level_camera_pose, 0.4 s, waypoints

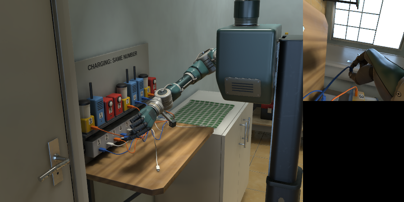R -101 483 1136, -84 51 -20, 15 -13 -98, 0, tips 15 37 123, 19 58 125, 7 45 63, -10 43 56, -22 42 50. Base. Camera 625, -1 29 96, 100 3 0
R475621534416551480515487402000t500500500i500500500m500500500r500500500l500500500 B500500500

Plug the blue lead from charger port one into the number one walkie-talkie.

R470614540421559518470489405001t505520492i502477489m500499501l501500500
